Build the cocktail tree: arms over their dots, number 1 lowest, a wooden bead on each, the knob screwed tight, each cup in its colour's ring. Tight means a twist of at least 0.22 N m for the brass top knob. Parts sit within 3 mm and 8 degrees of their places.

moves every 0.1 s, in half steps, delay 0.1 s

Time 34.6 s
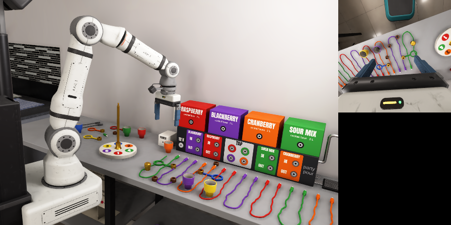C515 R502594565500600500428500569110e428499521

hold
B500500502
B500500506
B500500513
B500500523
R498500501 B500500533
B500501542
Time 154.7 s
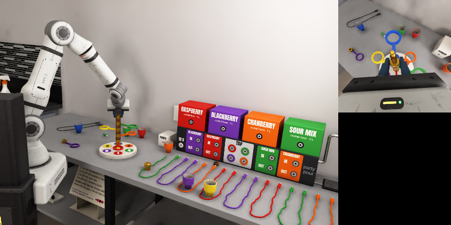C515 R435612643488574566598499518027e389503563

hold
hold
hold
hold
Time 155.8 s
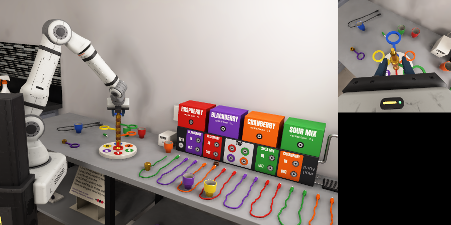C515 R435608640488575565598500519040e387502561

R549490439490472497510
R567512430485456494500
R582528425483446493500
R593542421480438490500
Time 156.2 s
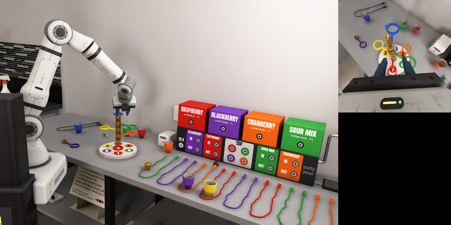C515 R444606628478579558593499536047e392503559

R598550422481436488500
R601556425482434485500
R604558426483432482500
R605558430486432479500
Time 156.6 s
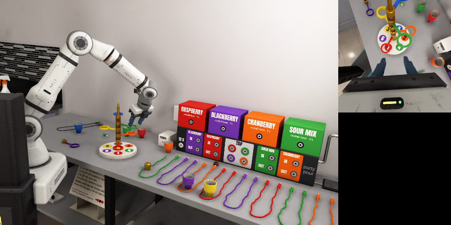C515 R464615612464587535569499572050e412513562

R605558432488432479500
R606556434490432478500
R609556437494432477500
R611554441498432475500
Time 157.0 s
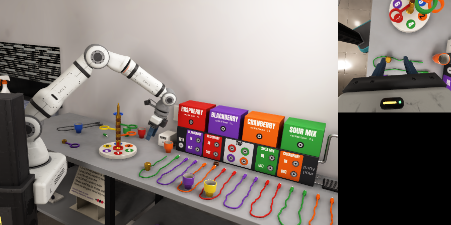C515 R485626598466594510528500596050e428526565

R609554443500432475500
R608554446502432474500
R609554449504432475500
R604552453507434477500
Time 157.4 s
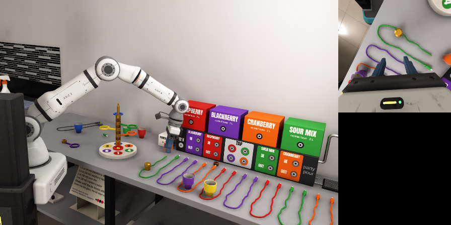C515 R507637586480598497482499598050e438538564

R598550458507440478500
R582544467509448482500
R567536475508458487500
R547528484507470489500
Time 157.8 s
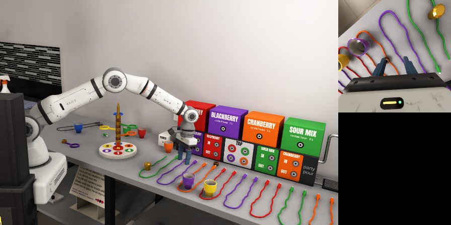C515 R526647577494600497444499583050e446549560

R532520489504480492500
R520514495502488495500
R512512498501492497500
R506510498502496499500
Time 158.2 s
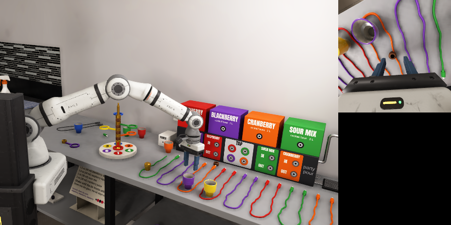C515 R533651574500600500431500572050e450555558

hold
hold
R500500500
hold
hold
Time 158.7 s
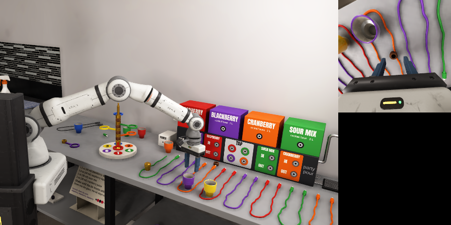C515 R534653573500600500429500571050e450556557

hold
R502510499
R502524499500500500491
R503538497
R503542497
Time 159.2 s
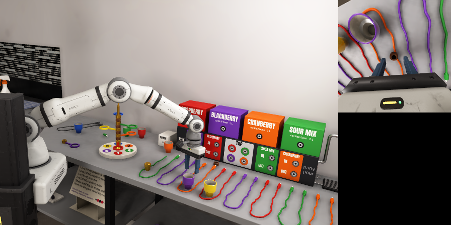C515 R535656573500600500430500571050e451558557

R501536497
R500526500
R501516502
R501508502
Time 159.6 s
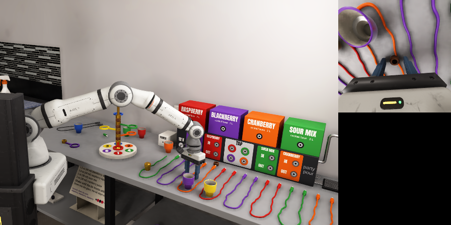C515 R535663573500600500430500571045e453562557

R500502500
hold
R500500500500500500460
hold
